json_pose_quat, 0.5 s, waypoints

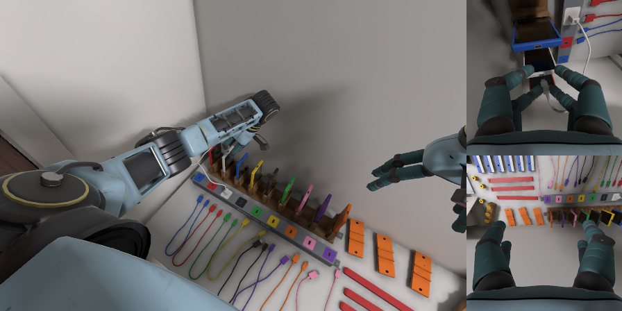R 453 -110 427, 0 0 -100, 0 100 0, 112, tips 19 -66 131, 19 66 131, -19 66 131, -19 -66 131. L 535 340 180, -16 38 -91, -98 3 18, 29, tips 19 23 131, 19 -23 131, -19 -9 129, -19 15 131. Base. Camera 117 44 772, 52 36 -78, 57 -82 0
{"right": {"position": [0.453, -0.110, 0.427], "rotation": [0.001, 0.000, -1.000, 0.001], "gripper": 0.112, "thumb": [0.019, -0.066, 0.131], "index": [0.019, 0.066, 0.131], "middle": [-0.019, 0.066, 0.131], "ring": [-0.019, -0.066, 0.131]}, "left": {"position": [0.535, 0.340, 0.180], "rotation": [0.075, -0.668, 0.713, 0.197], "gripper": 0.029, "thumb": [0.019, 0.023, 0.131], "index": [0.019, -0.023, 0.131], "middle": [-0.019, -0.009, 0.129], "ring": [-0.019, 0.015, 0.131]}, "base": [0.000, 0.000, 0.000]}

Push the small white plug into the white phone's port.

{"right": {"rotation": [0.000, 0.000, -1.000, 0.001]}, "left": {"position": [0.536, 0.335, 0.175], "rotation": [0.074, -0.656, 0.725, 0.197], "thumb": [0.019, 0.022, 0.131], "middle": [-0.019, 0.002, 0.123], "ring": [-0.019, 0.003, 0.126]}}
